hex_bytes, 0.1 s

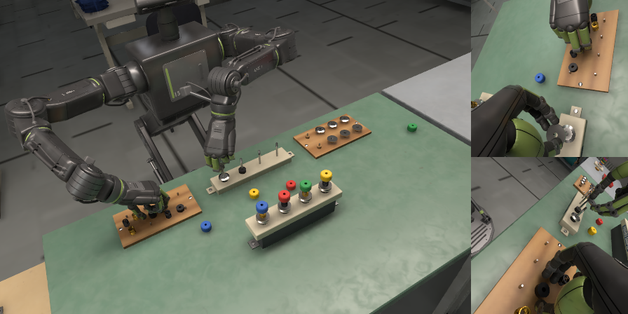R -299 713 598, 0 100 1, 85 0 53, 30, tips 15 24 124, 23 69 125, 6 69 125, -10 40 66, -22 39 60. L -106 641 699, 4 97 26, 30 -26 92, 16, tips 15 -31 124, 24 -62 125, 6 -63 125, -10 -43 55, -22 -42 50. Base. Camera 743, -7 67 74, 100 10 0

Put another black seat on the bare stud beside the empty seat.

80580080D800800800AE68008008008008008008008008008008008008008008007FD7FA824800800800FC4800800800800800800800800800800800800800800800800800800
